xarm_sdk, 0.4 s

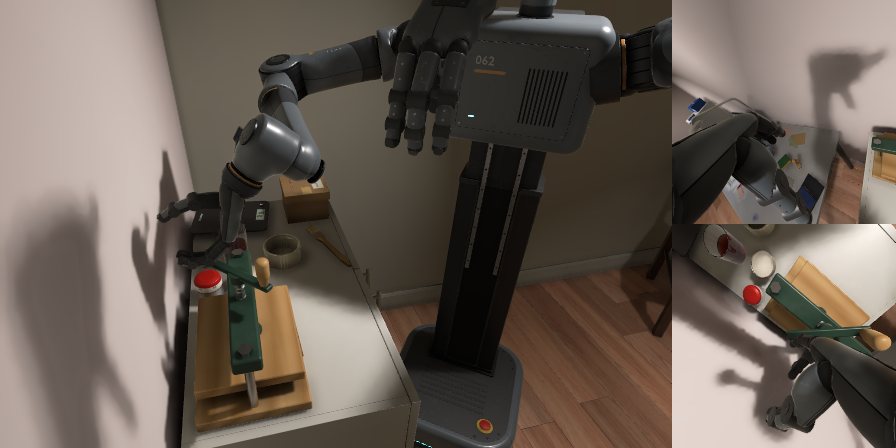R 624 -449 296, 60 -76 -25, -14 21 -97, 78, tips 17 12 123, 32 131 107, 6 81 124, -16 81 121. L 604 -65 542, 0 0 -100, -100 0 0, 96, tips 17 13 122, 29 -106 123, 6 -107 125, -18 -107 121. Camera 1056 46 700, -76 -36 -54, -42 91 0
right.set_servo_cartesian([623.6, -449.0, 296.4, -104.4, 1.1, -142.4])
right.set_gripper_position(687)
right.move_thumb(16.7, 12.1, 123.1)
right.move_index(31.9, 131.2, 107.1)
right.move_middle(5.6, 81.2, 124.4)
right.move_ring(-15.6, 81.1, 121.0)
left.set_servo_cartesian([604.0, -65.3, 542.0, 179.9, 0.0, -90.0])
left.set_gripper_position(850)
left.move_thumb(16.8, 12.6, 122.0)
left.move_index(29.1, -106.0, 123.5)
left.move_middle(5.6, -106.9, 124.6)
left.move_ring(-18.0, -107.0, 121.0)

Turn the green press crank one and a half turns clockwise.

right.set_servo_cartesian([577.9, -425.2, 305.3, -104.7, 0.1, -142.2])
right.set_gripper_position(756)
right.move_thumb(16.7, 12.2, 123.1)
right.move_index(34.4, 147.5, 90.1)
right.move_middle(5.6, 81.1, 124.4)
right.move_ring(-15.8, 81.1, 120.9)
left.set_servo_cartesian([602.9, -63.9, 543.0, 180.0, 0.0, -89.9])
